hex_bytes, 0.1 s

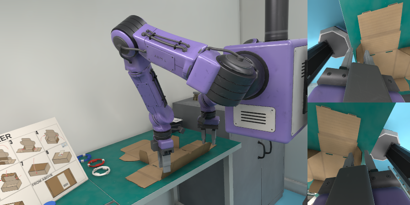R 224 446 1074, -2 100 3, 92 3 -38, 35. L 2 447 861, -3 100 1, -33 -2 94, 35. Base. Camera 504, -2 21 98, 100 9 0

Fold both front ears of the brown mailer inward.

8247828078058077A8FFF81C8837FE7F07FE847FF4800800800
